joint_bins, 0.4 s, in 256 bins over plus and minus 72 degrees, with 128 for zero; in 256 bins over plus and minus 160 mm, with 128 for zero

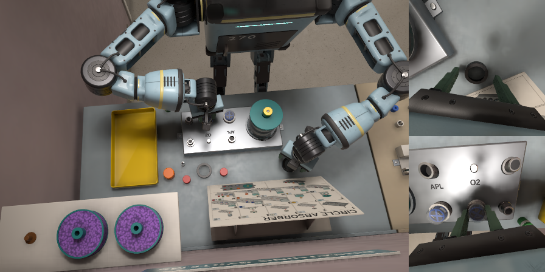R joints 116 50 -111 137 80 -76 78, 322 -191 72, 0 0 -100, 18 -98 0, 37. L joints 110 23 -108 89 -89 73 26, 508 105 36, -1 1 -100, 64 77 0, 78. Torso joints 458. Base. Camera 736 -205 1133, -31 0 -95, 7 100 -2

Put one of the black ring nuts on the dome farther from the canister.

129 128 129 128 130 127 128 114 127 128 128 128 127 127 128 181 128 128 128 128
